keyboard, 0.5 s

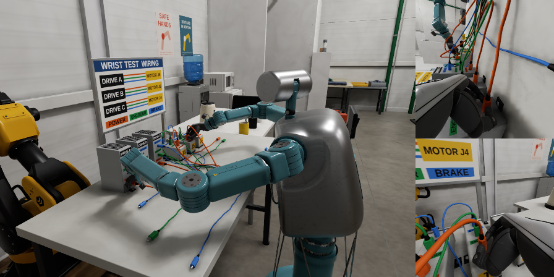R -123 447 1431, -65 70 -29, -44 -4 89, 6, tips 21 32 108, 18 61 110, 6 45 63. L -327 498 988, -60 76 26, -41 -1 -91, 7, tips 21 -31 108, 18 -60 109, 6 -45 62. Base. Camera 530, 0 30 95, 100 2 0

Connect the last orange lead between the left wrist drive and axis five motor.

R> d21 r17 w10 z8 thumb -3 -5 -1 index -1 7 -1 middle 0 0 6 L> d12 r21 s6 q1 z7 thumb -2 4 -1 index -1 -6 -1 middle 0 2 7
